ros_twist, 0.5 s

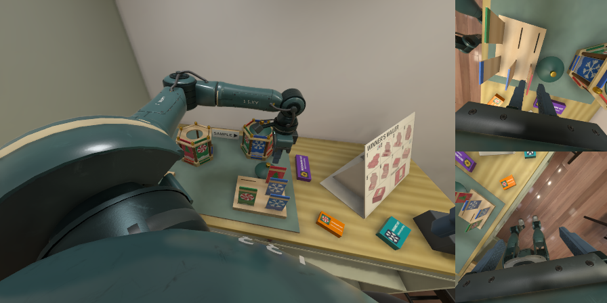R 330 -126 398, 0 0 -100, 0 -100 0, 110. L 472 231 194, 0 -2 -100, 78 63 -1, 25. Base. Head 48 44. Camera 84 61 593, 48 54 -69, 74 -67 0

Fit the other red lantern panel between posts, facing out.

right_twist: {linear: {x: 0.000, y: 0.000, z: 0.000}, angular: {x: 0.00, y: 0.00, z: 0.00}}
right_gripper: {position: 0.110}
left_twist: {linear: {x: 0.012, y: -0.029, z: -0.046}, angular: {x: 0.01, y: 0.00, z: -0.04}}
left_gripper: {position: 0.025}
cmd_vel: {linear: {x: 0.000, y: 0.000}, angular: {z: 0.000}}
head: {pan: 0.00, tilt: 0.00}
